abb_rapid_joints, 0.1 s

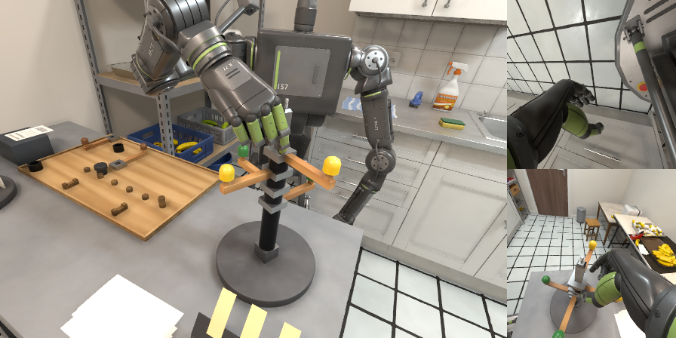R joints 83 30 -55 72 95 -79 9, 569 -82 1154, -26 34 -91, 78 63 1, 26, tips 15 18 124, 15 76 125, 6 44 74, -10 40 66, -21 39 59. L joints 22 21 -119 43 68 -42 68, 43 283 461, -87 5 -49, -47 -39 79, 50, tips 15 -14 125, 21 -79 126, 4 -80 125, -12 -80 122, -28 -82 109. Torso joints 458. Base. Camera 954 -92 1327, -86 -3 -51, -7 99 7
T_ROB_R: MoveAbsJ [82.9,30.0,-54.6,72.5,95.0,-78.9,8.8], vmax, fine, tool0;
T_ROB_R: g_MoveTo 26.4;
T_ROB_R: Set_thumb [15.3,18.2,124.0];
T_ROB_R: Set_index [15.5,75.6,125.2];
T_ROB_R: Set_middle [5.9,43.6,73.7];
T_ROB_R: Set_ring [-9.6,40.1,65.6];
T_ROB_R: Set_little [-21.3,39.4,59.1];
T_ROB_L: MoveAbsJ [21.6,21.0,-118.7,43.0,67.8,-42.3,67.9], vmax, fine, tool0;
T_ROB_L: g_MoveTo 49.9;
T_ROB_L: Set_thumb [15.0,-14.5,124.6];
T_ROB_L: Set_index [21.0,-79.2,125.6];
T_ROB_L: Set_middle [4.0,-79.6,125.3];
T_ROB_L: Set_ring [-12.4,-79.6,121.7];
T_ROB_L: Set_little [-27.6,-82.1,109.5];
Set_torso [457.6];
Set_base [0.0,0.0,0.0];

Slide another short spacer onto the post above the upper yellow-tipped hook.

T_ROB_R: MoveAbsJ [85.8,30.6,-53.7,69.6,95.2,-81.2,9.3], vmax, fine, tool0;
T_ROB_R: g_MoveTo 29.9;
T_ROB_R: Set_thumb [15.4,15.7,123.9];
T_ROB_R: Set_index [15.5,78.0,125.0];
T_ROB_R: Set_middle [6.2,43.7,74.7];
T_ROB_R: Set_ring [-9.9,40.1,66.6];
T_ROB_R: Set_little [-21.3,39.1,60.0];
T_ROB_L: MoveAbsJ [21.6,21.0,-118.7,43.1,67.8,-42.3,67.9], vmax, fine, tool0;
T_ROB_L: g_MoveTo 49.7;
T_ROB_L: Set_thumb [15.5,-13.9,124.2];
T_ROB_L: Set_index [21.0,-79.3,125.6];
T_ROB_L: Set_middle [4.1,-78.9,125.4];
T_ROB_L: Set_ring [-12.4,-79.5,121.7];
T_ROB_L: Set_little [-27.5,-82.0,109.5];
